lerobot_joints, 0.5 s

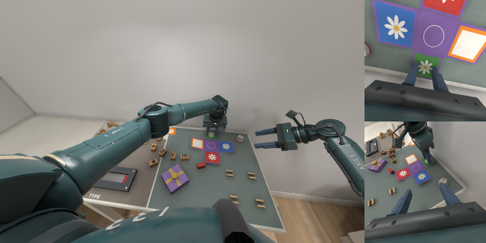R joints 43 37 -30 76 -85 80 -65, 552 -187 923, 13 78 -62, 99 -16 0, 70. L joints 75 -4 -85 37 -109 77 -129, 611 13 842, 12 1 -99, -16 99 -1, 34. Torso joints 397. Base. Camera 110 26 1334, 72 23 -65, 30 -95 0
{"right_j1.pos": 43.2, "right_j2.pos": 37.2, "right_j3.pos": -30.3, "right_j4.pos": 76.2, "right_j5.pos": -85.1, "right_j6.pos": 79.8, "right_j7.pos": -65.1, "right_grip.pos": 64, "left_j1.pos": 75.3, "left_j2.pos": -3.6, "left_j3.pos": -84.8, "left_j4.pos": 36.7, "left_j5.pos": -108.8, "left_j6.pos": 76.9, "left_j7.pos": -129.0, "left_grip.pos": 31, "t1.pos": 396.9, "forward.pos": 0.0, "left.pos": 0.0, "turn_left.pos": 0.0}

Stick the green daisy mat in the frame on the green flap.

{"right_j1.pos": 43.3, "right_j2.pos": 37.1, "right_j3.pos": -30.4, "right_j4.pos": 75.9, "right_j5.pos": -85.1, "right_j6.pos": 79.8, "right_j7.pos": -65.2, "right_grip.pos": 64, "left_j1.pos": 74.4, "left_j2.pos": -4.8, "left_j3.pos": -85.0, "left_j4.pos": 34.2, "left_j5.pos": -108.9, "left_j6.pos": 75.6, "left_j7.pos": -130.2, "left_grip.pos": 31, "t1.pos": 396.8, "forward.pos": 0.0, "left.pos": 0.0, "turn_left.pos": 0.0}
